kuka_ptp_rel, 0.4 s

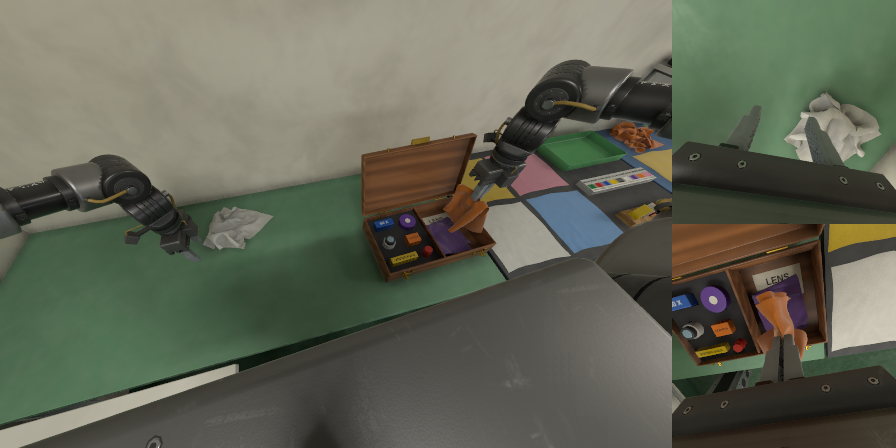R joints 119 73 -128 106 -78 6 -59, 411 -535 221, -1 1 -100, -1 -100 -1, 3. L joints 87 34 -111 87 -67 -1 53, 549 290 106, 0 0 -100, 100 -1 0, 58. Torso joints 822. Base. Camera 118 -21 706, 54 -17 -83, -29 -96 0

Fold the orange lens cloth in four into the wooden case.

R: PTP_REL {A1 -0.66, A2 1.98, A3 -2.45, A4 -18.05, A5 0.72, A6 2.61, A7 -19.49}
R: GRIP(5.4)
L: PTP_REL {A1 -0.11, A2 -0.04, A3 -0.03, A4 -0.11, A5 0.09, A6 -0.04, A7 -0.06}
SET_torso({t1 1.0})
